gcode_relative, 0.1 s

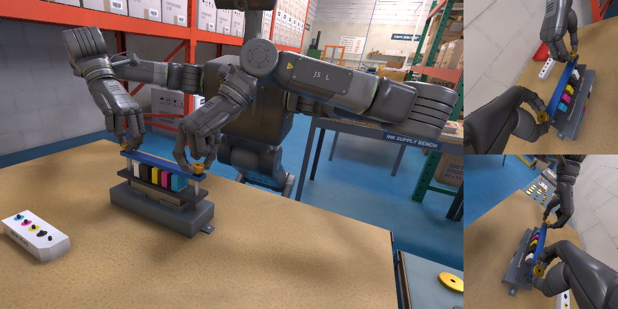R 485 -105 944, 0 0 -100, 17 99 0, 19, tips 16 30 124, 24 64 125, 5 63 125, -10 41 58, -21 40 52. L 486 84 944, 0 1 -100, -81 58 0, 20, tips 15 -30 124, 24 -64 125, 6 -65 125, -10 -41 57, -22 -40 52. Base. Camera 884 333 1161, -84 -38 -38, -44 89 9

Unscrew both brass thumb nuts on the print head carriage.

T1 G91 G1 X0.6 Y-0.2 Z0.2 A0.1 B-0.2 C12.0 S4.5
T1 M100 (thumb) -1.0 -1.8 1.0
T1 M100 (ring) 0.1 0.8 -1.8
T2 G91 G1 X0.0 Y0.0 Z0.0 A-0.3 B0.0 C11.8 S4.5
T2 M100 (little) -0.3 -1.0 -0.7
